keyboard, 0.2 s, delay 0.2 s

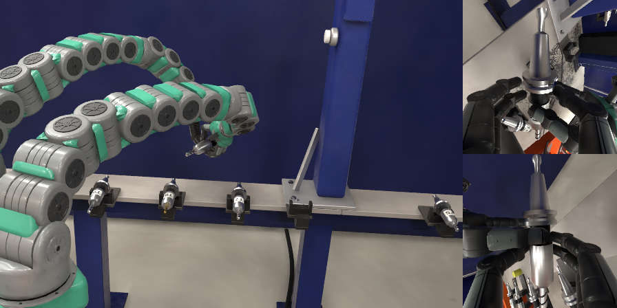R -44 723 1714, -43 65 63, 55 74 -39, 26, tips 0 -21 144, 12 21 146, -12 23 146. L -32 719 1733, 50 74 -45, 57 -67 -48, 44, tips 0 29 145, 12 -37 147, -12 -29 147. Camera 899, 2 40 92, 100 -5 0

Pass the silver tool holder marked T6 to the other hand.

R> d8 f1 s7 k1 q1 l2 x14 thumb 0 -1 1 index 0 -1 -1 middle 0 -1 -1 L> a13 r31 w14 q1 l1 z18 thumb 0 -1 0 index 0 4 0 middle 0 1 0
